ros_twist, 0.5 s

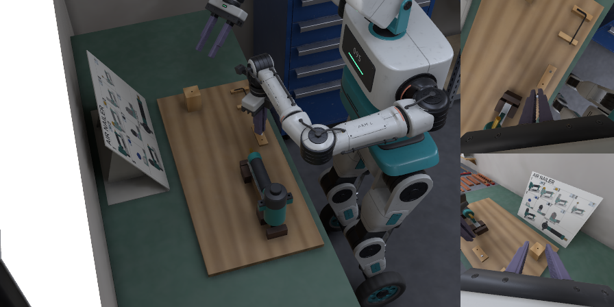R 514 -320 224, 63 42 -65, 56 -83 0, 44. L 417 -50 101, 0 0 -100, -80 -60 0, 7. Base. Camera 817 1167 1487, -16 -63 -76, -96 27 -3

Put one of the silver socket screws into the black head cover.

right_twist: {linear: {x: 0.000, y: 0.000, z: 0.000}, angular: {x: 0.00, y: 0.00, z: 0.00}}
right_gripper: {position: 0.044}
left_twist: {linear: {x: 0.065, y: 0.168, z: 0.152}, angular: {x: 0.01, y: 0.00, z: 0.53}}
left_gripper: {position: 0.000}
cmd_vel: {linear: {x: 0.000, y: 0.000}, angular: {z: 0.000}}
